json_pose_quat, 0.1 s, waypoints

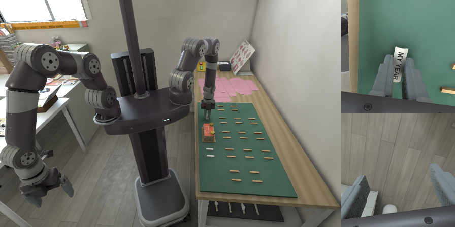R 340 -410 1034, 0 0 -100, 0 100 0, 94. L -91 440 841, 0 0 -100, 42 91 0, 18. Base. Camera 792 -99 1621, -77 23 -59, 33 94 -5
{"right": {"position": [0.340, -0.410, 1.034], "rotation": [0.000, 0.000, -1.000, 0.000], "gripper": 0.094}, "left": {"position": [-0.091, 0.440, 0.841], "rotation": [0.001, -0.217, -0.976, -0.001], "gripper": 0.018}, "base": [0.000, 0.000, 0.000]}

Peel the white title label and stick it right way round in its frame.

{"left": {"position": [-0.087, 0.438, 0.857], "rotation": [0.000, -0.216, -0.976, 0.001], "gripper": 0.017}}
